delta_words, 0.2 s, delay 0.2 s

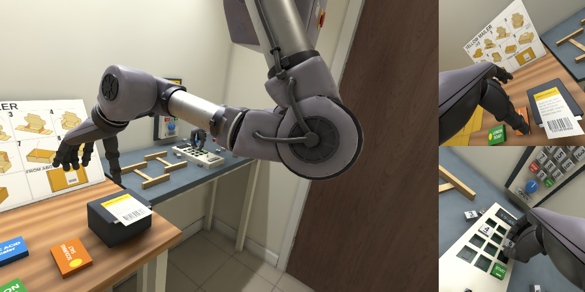R -59 402 1112, 1 100 0, -80 1 61, 18, tips 15 29 125, 22 61 125, 5 62 125, -12 42 57, -28 39 53. L -238 255 471, 0 100 0, 90 0 -44, 96, tips 15 12 123, 26 -105 124, 5 -106 125, -16 -106 122, -40 -102 103. Base. Camera 443, 4 32 94, 99 -13 0

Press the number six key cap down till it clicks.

R right 1 up 9 near 1 tipaway 0 open 8t500499499i501508501m500505500r500499501l500499501 L right 0 B500500500
